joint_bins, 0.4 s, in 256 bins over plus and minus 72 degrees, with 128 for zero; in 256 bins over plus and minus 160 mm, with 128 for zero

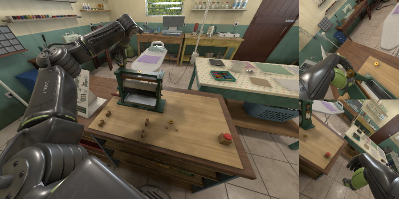R joints 138 81 -91 118 104 -93 26, 352 -329 343, 0 0 -100, 97 26 0, 34, tips 15 22 125, 21 72 125, 4 71 125, -12 72 121, -27 74 109. L joints 114 54 -97 73 61 -111 92, 526 490 279, 1 0 -100, -10 -99 0, 24, tips 15 -28 124, 24 -66 125, 7 -67 126, -10 -40 66, -21 -39 59. Torso joints 431. Base. Head 30 42. Camera 95 42 527, 64 37 -67, 50 -86 0

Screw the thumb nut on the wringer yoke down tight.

128 128 128 128 128 128 128 90 128 128 128 128 128 128 128 128 128 128 128 128 128 128 128 130 147 133 148 133 157 79 0 129 112 123 127 135 125 127 136 124 128 128 126 128 128 127 128 128 128 128 128 128
